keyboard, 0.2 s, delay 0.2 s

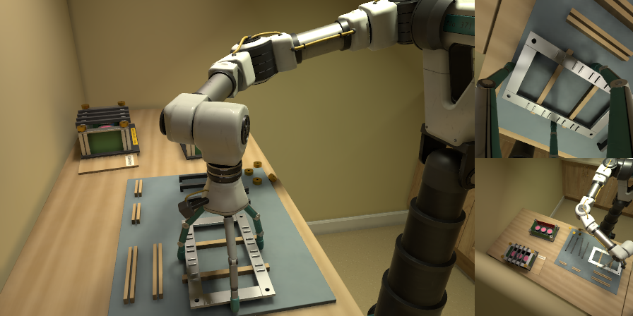R -19 499 533, 0 100 0, -20 0 98, 175, tips 0 -97 199, 81 47 199, -81 46 199. Base. Camera 521, 0 44 90, 100 -1 0

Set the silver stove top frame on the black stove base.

> x21 thumb 0 9 2 index -12 -7 2 middle 12 -7 2
